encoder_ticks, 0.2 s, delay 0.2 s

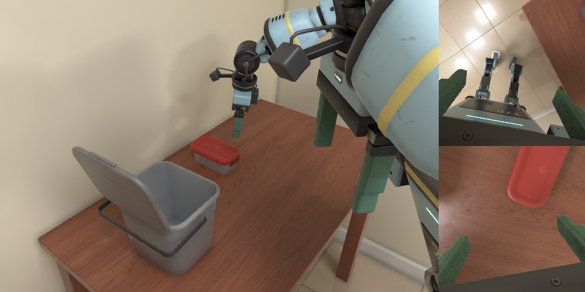R joints 22 128 -32 94 -52 52 -4, 375 -650 971, 8 -10 -99, -21 -98 8, 110. L joints 155 7 -73 78 126 -115 86, 365 -5 1284, 0 0 -100, 0 -100 0, 110. Torso joints 401. Camera 542 322 1538, -10 -83 -55, -99 11 1
2301,3505,1687,3118,1459,2639,2002,110,3815,2125,1222,2938,3486,739,3025,110,401

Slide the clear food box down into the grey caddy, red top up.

2113,3436,1764,2943,1512,2587,2219,110,3815,2125,1223,2939,3486,738,3025,110,401
